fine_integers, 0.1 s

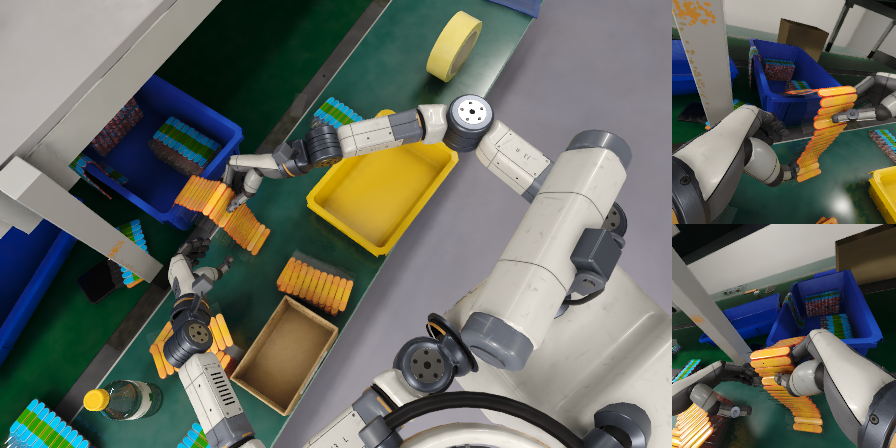R 508 265 975, -20 79 -58, 97 24 0, 0, tips 14 40 124, 21 52 126, 5 54 125, -13 47 121, -27 49 109. L 464 337 920, 25 -71 -66, -94 -33 0, 42, tips 15 -18 124, 21 -75 125, 4 -75 125, -12 -76 122, -27 -78 109. Camera 101 311 1796, 28 -21 -94, -61 -79 -1
50846,26451,97536,-14030,-18038,-7315,0,1422,4041,12407,2051,5198,12606,453,5434,12514,-1253,4689,12112,-2736,4934,10920,46368,33726,92031,20330,-14383,9255,4193,1513,-1820,12404,2095,-7529,12515,413,-7498,12489,-1240,-7617,12176,-2739,-7786,10936

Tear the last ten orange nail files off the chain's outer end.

50832,26454,97541,-14026,-18042,-7315,0,1870,6963,10975,1928,3210,11706,484,4570,12107,-1256,4696,12111,-2799,4944,10911,47208,31436,90032,20459,-14057,9507,4239,1526,-1789,12408,2092,-7547,12518,415,-7504,12485,-1243,-7623,12172,-2722,-7778,10926
